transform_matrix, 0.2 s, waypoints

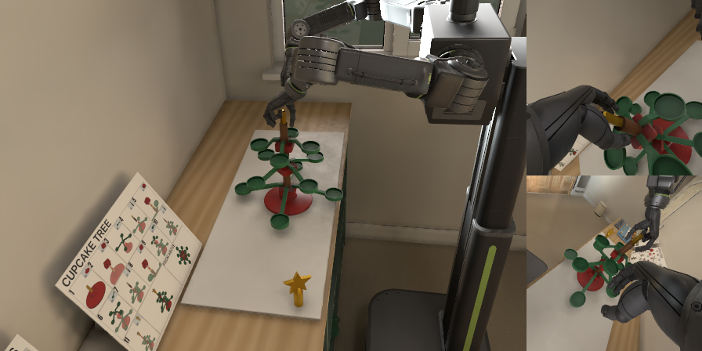R 504 -219 294, 4 3 -100, 4 100 3, 27, tips 12 19 104, 20 59 105, 5 59 105, -8 34 56, -18 32 50. L 510 0 306, -3 1 -100, -100 8 3, 42, tips 13 -11 105, 20 -66 105, 6 -66 106, -9 -35 51, -18 -34 45. Base. Camera 249 1221 991, 22 -79 -57, -97 -21 -8
right matrix: -0.999 0.037 0.036 0.504 0.038 0.999 0.030 -0.219 -0.035 0.031 -0.999 0.294; gripper: 0.027; thumb: 0.012 0.019 0.104; index: 0.020 0.059 0.105; middle: 0.005 0.059 0.105; ring: -0.008 0.034 0.056; little: -0.018 0.032 0.050
left matrix: -0.077 -0.997 -0.030 0.510 -0.997 0.076 0.006 0.000 -0.004 0.030 -1.000 0.306; gripper: 0.042; thumb: 0.013 -0.011 0.105; index: 0.020 -0.066 0.105; middle: 0.006 -0.066 0.106; ring: -0.009 -0.035 0.051; little: -0.018 -0.034 0.045
base: 0.000 0.000 0.000

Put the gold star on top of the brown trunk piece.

right matrix: -0.999 0.035 0.037 0.504 0.036 0.999 0.020 -0.220 -0.036 0.022 -0.999 0.294; gripper: 0.028
left matrix: -0.081 -0.996 -0.027 0.508 -0.997 0.081 0.003 0.011 -0.001 0.027 -1.000 0.351; gripper: 0.043; index: 0.020 -0.067 0.105; middle: 0.006 -0.066 0.105; ring: -0.009 -0.034 0.055; little: -0.017 -0.033 0.049
base: 0.001 -0.001 0.000
